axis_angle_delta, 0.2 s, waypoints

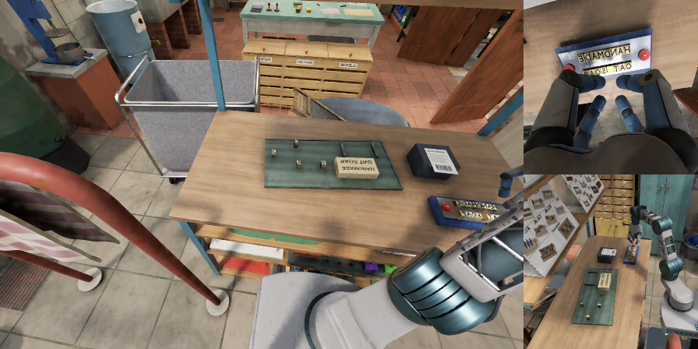R 413 -464 147, 0 -1 -100, -83 -56 0, 30, tips 0 -25 158, 25 0 157, 0 24 157, -25 0 157. Base. Camera 14 174 650, 60 9 -79, 15 -99 0

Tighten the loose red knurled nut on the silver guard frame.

position: -1.1 3.8 1.2; rotation: 0.05 0.07 1.00 8.5; gripper: 3.0; thumb: 0.0 -0.1 0.0; index: 0.0 0.0 0.1; middle: 0.0 0.1 0.1; ring: 0.0 0.0 0.1
base: 0.0 0.0 0.0
